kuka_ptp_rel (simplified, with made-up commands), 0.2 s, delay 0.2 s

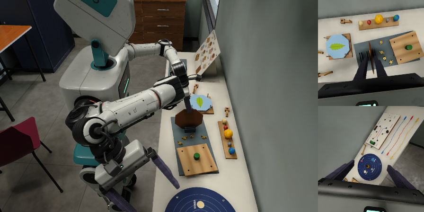R joints 109 -14 60 133 87 111 -51, 312 -464 403, 55 -15 -82, -78 -42 -45, 128. L joints 74 43 -76 122 -114 96 79, 437 158 171, 26 3 -96, 7 -100 -1, 26. Torso joints 397. Base. Camera 351 -745 986, -6 74 -67, 100 8 -1

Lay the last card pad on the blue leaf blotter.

L: PTP_REL {A1 -0.28, A2 0.06, A3 -0.20, A4 -0.15, A5 -0.37, A6 -0.33, A7 -0.12}
